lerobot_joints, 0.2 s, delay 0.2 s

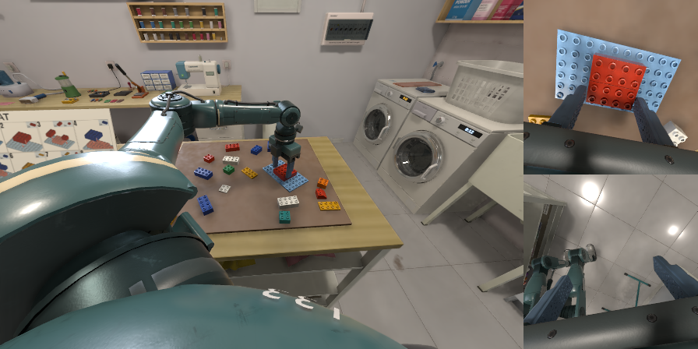R joints 28 105 -8 120 -68 101 -153, 301 -413 229, 0 0 -100, 0 -100 0, 110. L joints 89 59 -95 88 90 -84 19, 494 359 47, -1 -1 -100, -16 -99 1, 65. Torso joints 402. Base. Head 45 41. Camera 89 59 458, 53 53 -66, 71 -71 0
{"right_j1.pos": 28.0, "right_j2.pos": 105.0, "right_j3.pos": -8.3, "right_j4.pos": 119.5, "right_j5.pos": -68.1, "right_j6.pos": 100.6, "right_j7.pos": -153.2, "right_grip.pos": 100, "left_j1.pos": 88.5, "left_j2.pos": 59.3, "left_j3.pos": -95.5, "left_j4.pos": 87.9, "left_j5.pos": 90.0, "left_j6.pos": -83.6, "left_j7.pos": 19.3, "left_grip.pos": 59, "t1.pos": 402.1, "forward.pos": 0.0, "left.pos": 0.0, "turn_left.pos": 0.0, "pan.pos": 44.9, "tilt.pos": 41.2}

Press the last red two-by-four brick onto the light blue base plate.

{"right_j1.pos": 28.0, "right_j2.pos": 104.9, "right_j3.pos": -8.5, "right_j4.pos": 119.6, "right_j5.pos": -68.2, "right_j6.pos": 100.5, "right_j7.pos": -153.1, "right_grip.pos": 100, "left_j1.pos": 92.0, "left_j2.pos": 62.5, "left_j3.pos": -96.1, "left_j4.pos": 84.3, "left_j5.pos": 91.8, "left_j6.pos": -86.5, "left_j7.pos": 25.0, "left_grip.pos": 56, "t1.pos": 403.1, "forward.pos": -0.1, "left.pos": 0.0, "turn_left.pos": 0.0, "pan.pos": 44.9, "tilt.pos": 41.2}
